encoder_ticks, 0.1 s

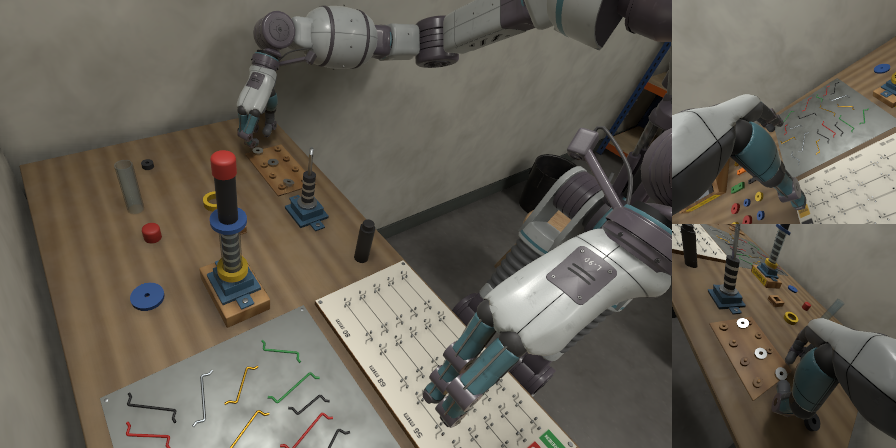R joints -6 50 28 97 83 -71 -45, 475 -610 31, -1 8 -100, 85 52 4, 19, tips 24 31 134, 25 86 135, 9 54 93. L joints 65 47 -49 132 41 -100 62, 584 143 256, 0 0 -100, -100 0 0, 119, tips 21 13 152, 30 -130 154, 6 -130 154. Torso joints 539. Base. Camera 874 216 644, -46 -56 -69, -83 55 11
1985,2620,2363,3154,2994,1240,1535,19,24,31,134,25,86,135,9,54,93,2789,2581,1489,3548,2519,915,2755,119,21,13,152,30,-130,154,6,-130,154,539,0,0,2048

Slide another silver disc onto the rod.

1983,2614,2370,3156,2980,1249,1586,19,24,31,133,25,85,135,9,54,93,2789,2581,1489,3548,2519,915,2755,119,21,13,152,30,-130,154,6,-130,154,539,0,0,2048
